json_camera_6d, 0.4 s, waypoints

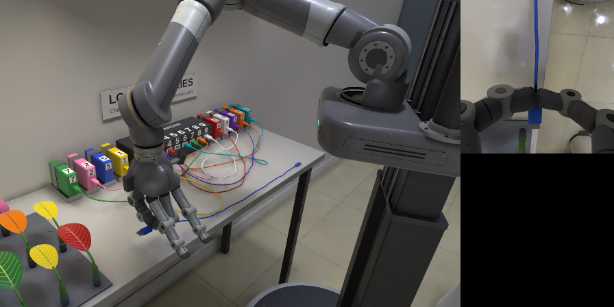R -170 165 794, -3 91 42, 78 28 -56, 0, tips 0 -13 158, 30 127 155, 0 7 160, -30 124 157. Base. Camera 608, 8 -89 -46
{"arm": {"position": [-0.170, 0.165, 0.794], "rotation": [0.624, -0.311, 0.717, 0.781, 0.279, -0.559], "gripper": 0.000, "thumb": [0.000, -0.013, 0.158], "index": [0.030, 0.127, 0.155], "middle": [0.000, 0.007, 0.160], "ring": [-0.030, 0.124, 0.157]}, "base": [0.000, 0.000, 0.000]}

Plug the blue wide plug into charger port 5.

{"arm": {"position": [-0.198, 0.125, 0.836], "rotation": [0.770, -0.241, 0.590, 0.637, 0.331, -0.696], "gripper": 0.000, "thumb": [0.000, -0.005, 0.153], "index": [0.030, 0.127, 0.155], "middle": [0.000, -0.006, 0.152], "ring": [-0.030, 0.126, 0.156]}, "base": [0.000, 0.000, 0.000]}
